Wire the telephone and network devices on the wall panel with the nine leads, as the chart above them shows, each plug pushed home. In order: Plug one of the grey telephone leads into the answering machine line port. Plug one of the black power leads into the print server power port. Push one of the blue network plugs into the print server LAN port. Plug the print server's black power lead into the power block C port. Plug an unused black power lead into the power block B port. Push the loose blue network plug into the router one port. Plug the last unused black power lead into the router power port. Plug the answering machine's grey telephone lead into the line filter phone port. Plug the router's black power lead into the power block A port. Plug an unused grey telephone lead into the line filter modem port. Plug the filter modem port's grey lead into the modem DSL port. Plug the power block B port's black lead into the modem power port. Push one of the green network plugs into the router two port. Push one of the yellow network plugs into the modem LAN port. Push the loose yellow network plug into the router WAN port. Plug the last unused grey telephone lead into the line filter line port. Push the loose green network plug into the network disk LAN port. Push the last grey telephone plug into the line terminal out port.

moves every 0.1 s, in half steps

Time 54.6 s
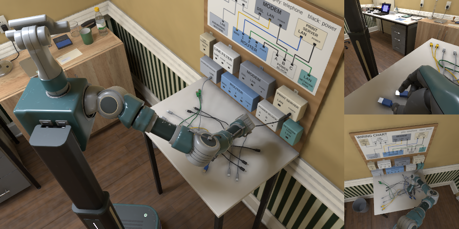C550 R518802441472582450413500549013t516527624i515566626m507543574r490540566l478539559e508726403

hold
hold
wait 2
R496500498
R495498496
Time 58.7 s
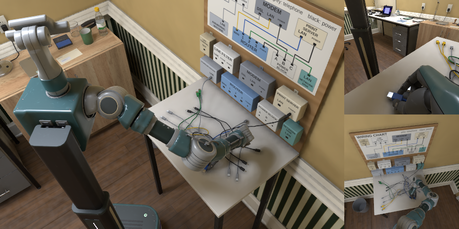C550 R516809434469582452413496549001t517535624i516559625m507544568r490540560l479540554e504730401

R499460488t500512496i502488496m500500497r500501497l500500498
R512458470501502498500t499510497i501491497m500500497l500501498e507466477
R524462454500506496500m500500497r500501498
R534468441497516488500t500510497i502490497r500501498l500501499
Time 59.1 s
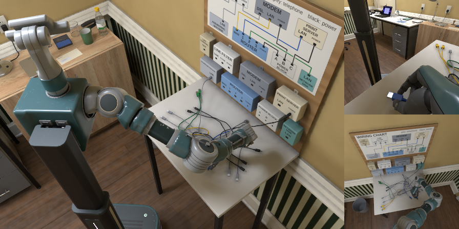C550 R518801429469582452414497551002t516534624i516559626m507544565r490541557l478541552e505723395

R536474437498524481500t501512496i502488496m500501498l500501499
R535480439498528477500t501515495i502485495r500501499
R535482444499530475500t502517495i503483494r500502499e465502448
R535482450499532475500t502518494i503481493e456520453
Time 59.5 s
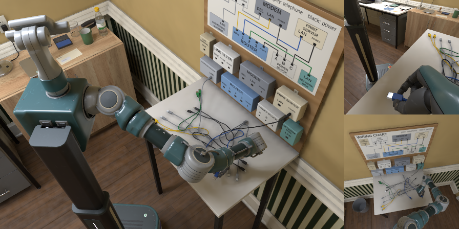C550 R527797417473586457426510566002t516535624i516559626m507545563r490542556l478542551e500719383

R532482455499532475500t502520493i504479492e454534463
R531482462498532477500t502521492i504478491e460528472
R531482466499532478500e466526479
R532480471499532478500t503521492e470522484
